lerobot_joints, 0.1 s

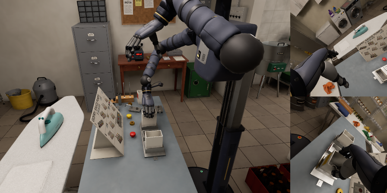R joints 54 50 -98 101 91 -33 -55, 376 -134 124, 1 0 -100, -4 100 0, 52, tips 15 12 124, 21 79 125, 4 79 125, -13 79 121, -28 81 110. L joints 111 60 -73 125 86 -97 64, 442 219 611, 0 0 -100, -100 0 0, 96, tips 15 12 123, 21 -106 124, 4 -106 125, -13 -107 122, -28 -104 102. Torso joints 933. Base. Camera 515 927 807, -9 -88 -46, -99 11 -2
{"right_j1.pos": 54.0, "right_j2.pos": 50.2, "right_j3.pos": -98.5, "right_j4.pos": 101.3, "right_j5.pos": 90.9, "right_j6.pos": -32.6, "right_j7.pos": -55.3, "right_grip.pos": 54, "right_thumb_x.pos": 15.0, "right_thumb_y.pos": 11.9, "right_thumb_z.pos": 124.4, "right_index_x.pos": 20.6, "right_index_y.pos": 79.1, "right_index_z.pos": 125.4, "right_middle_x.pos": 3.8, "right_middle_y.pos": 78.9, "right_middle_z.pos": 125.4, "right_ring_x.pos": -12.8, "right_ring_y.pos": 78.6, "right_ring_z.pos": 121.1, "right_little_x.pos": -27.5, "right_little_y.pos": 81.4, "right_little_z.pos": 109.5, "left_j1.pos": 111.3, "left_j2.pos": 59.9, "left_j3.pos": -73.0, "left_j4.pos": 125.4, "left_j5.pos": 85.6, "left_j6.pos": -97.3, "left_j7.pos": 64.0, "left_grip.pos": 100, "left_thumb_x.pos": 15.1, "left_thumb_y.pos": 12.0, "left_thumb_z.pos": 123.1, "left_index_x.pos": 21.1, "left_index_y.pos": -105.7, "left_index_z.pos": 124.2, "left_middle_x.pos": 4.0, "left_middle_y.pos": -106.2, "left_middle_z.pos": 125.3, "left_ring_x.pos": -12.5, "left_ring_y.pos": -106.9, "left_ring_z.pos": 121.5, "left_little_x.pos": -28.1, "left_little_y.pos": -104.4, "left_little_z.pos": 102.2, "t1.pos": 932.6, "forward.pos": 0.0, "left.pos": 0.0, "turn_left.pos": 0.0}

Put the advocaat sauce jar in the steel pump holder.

{"right_j1.pos": 53.0, "right_j2.pos": 49.0, "right_j3.pos": -98.4, "right_j4.pos": 99.4, "right_j5.pos": 91.0, "right_j6.pos": -32.1, "right_j7.pos": -56.1, "right_grip.pos": 39, "right_thumb_x.pos": 16.5, "right_thumb_y.pos": 41.1, "right_thumb_z.pos": 118.9, "right_index_x.pos": 20.2, "right_index_y.pos": 63.2, "right_index_z.pos": 122.6, "right_middle_x.pos": 4.4, "right_middle_y.pos": 69.1, "right_middle_z.pos": 123.3, "right_ring_x.pos": -12.3, "right_ring_y.pos": 74.8, "right_ring_z.pos": 121.0, "right_little_x.pos": -27.5, "right_little_y.pos": 81.0, "right_little_z.pos": 109.7, "left_j1.pos": 111.3, "left_j2.pos": 59.9, "left_j3.pos": -73.0, "left_j4.pos": 125.4, "left_j5.pos": 85.6, "left_j6.pos": -97.2, "left_j7.pos": 64.0, "left_grip.pos": 100, "left_thumb_x.pos": 15.1, "left_thumb_y.pos": 12.0, "left_thumb_z.pos": 123.1, "left_index_x.pos": 21.1, "left_index_y.pos": -105.7, "left_index_z.pos": 124.2, "left_middle_x.pos": 4.0, "left_middle_y.pos": -106.2, "left_middle_z.pos": 125.3, "left_ring_x.pos": -12.5, "left_ring_y.pos": -106.9, "left_ring_z.pos": 121.5, "left_little_x.pos": -28.1, "left_little_y.pos": -104.4, "left_little_z.pos": 102.2, "t1.pos": 932.7, "forward.pos": 0.1, "left.pos": 0.0, "turn_left.pos": 0.0}
